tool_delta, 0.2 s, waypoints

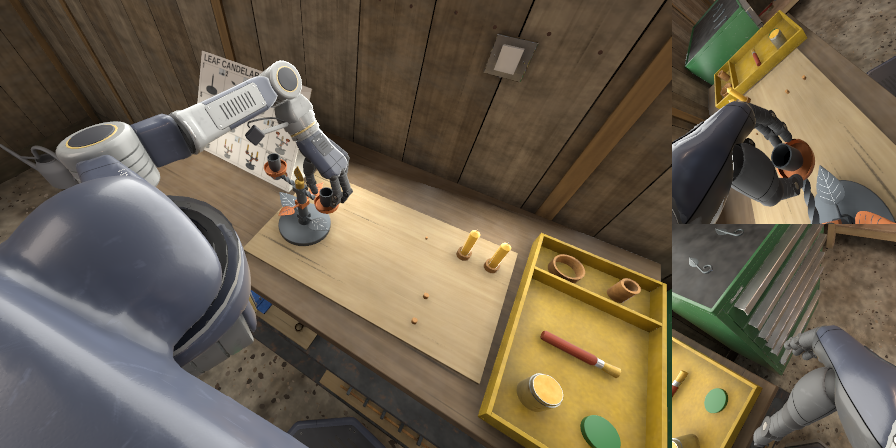R 474 486 -150, -2 72 69, 88 34 -33, 96, tips 15 -12 123, 21 106 124, 4 106 125, -13 107 122, -28 104 102. L -24 499 478, -1 100 0, -82 -1 57, 41, tips 15 -19 124, 24 -75 125, 6 -75 125, -10 -40 66, -22 -39 60. Base. Head 41 51. Camera 691, 0 78 62, 100 0 0

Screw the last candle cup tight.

R500500500 L500500500501499450499t500500500i500500500m500500500r500500500l500500500 B500500500 E500500
